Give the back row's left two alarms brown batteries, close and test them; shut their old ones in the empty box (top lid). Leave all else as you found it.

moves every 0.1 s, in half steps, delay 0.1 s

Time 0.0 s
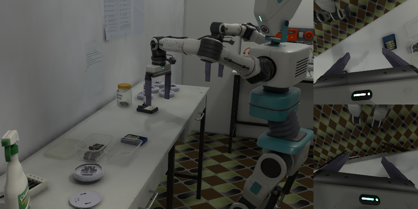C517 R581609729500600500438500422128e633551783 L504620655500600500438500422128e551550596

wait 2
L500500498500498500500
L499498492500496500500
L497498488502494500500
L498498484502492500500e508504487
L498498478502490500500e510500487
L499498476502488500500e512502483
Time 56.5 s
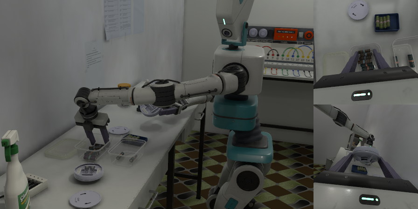C517 R496626650441485420422483561102e586638760 L444653608515589543594500467057e507584563

L500502500500498500460
L500502500500498500460
hold
L500500500500500500460
L500500500500500500490
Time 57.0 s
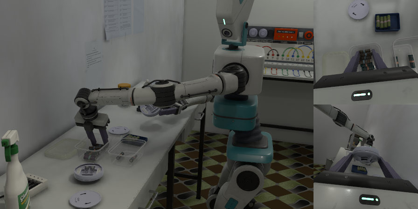C517 R496626650441485420422483561102e586638760 L444654608514589543595500468048e507584563

L500500500500500500490
L500500500500500500490
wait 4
L502490500e496488500
L502476500
L500456500
L502444500
L509436507500504500500
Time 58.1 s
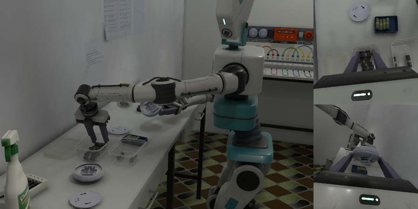C517 R496626650441485420422483561102e586638760 L444649608514589543595500468047e507581562

L521436514502508500500
L541444531506516505500
L563454547511524507500
L580460559513530508500e527488459
L589462566515534510500e524488464
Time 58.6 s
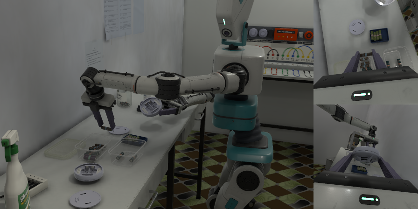C517 R496626650441485420422483561102e586638760 L453633614516588544590505457047e511576555

L593464571515536510500
L593464571517534512500
L593464571517534512500
L593466569517534512500
L585468564517530510500
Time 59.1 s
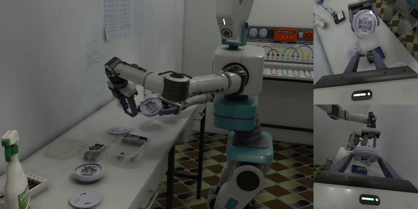C517 R496626650441485420422483561102e586638760 L477623633521584550571522433047e517574548

L574472555515526510500
L552480538509518507500
L532488524506512503500
L513494512504506500500e500492500
L504498504e500494500
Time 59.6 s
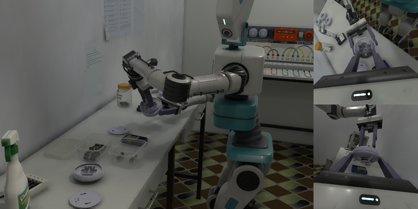C517 R496626651441485420422483561102e586638760 L494617646525581554554535423047e517574547

hold
hold
L500500500
hold
hold
L503510506
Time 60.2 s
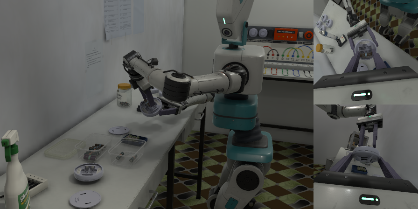C517 R496626650441485420422483561102e586637759 L494617646525580554553535423047e517574547

L505518513
L505520513502498500500
L505518513
L505516511
L505514509
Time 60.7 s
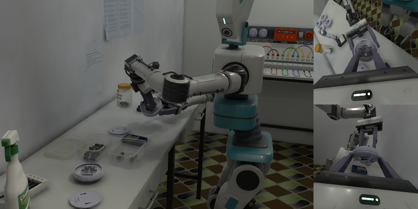C517 R496626650441485420422483561102e586637759 L496621649525580555554536424047e517575548

L508516505
L510520503
L511524505
L511524505
L508514503
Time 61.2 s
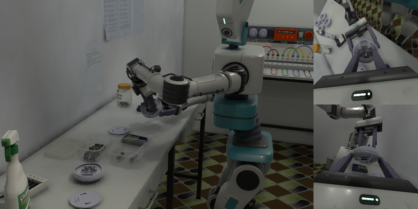C517 R496628651441487420422483560102e586637760 L497625651524580556554537424047e517577548

L504504500498502498510
L500496500
L500494500
L500496498
L500498498
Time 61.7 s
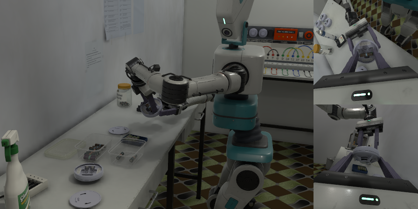C517 R496627650441486420422483560102e586637760 L496623651525580555554536424057e516576548

L498496496
L497490494
L495486491
L495484489
L495490491502498500500
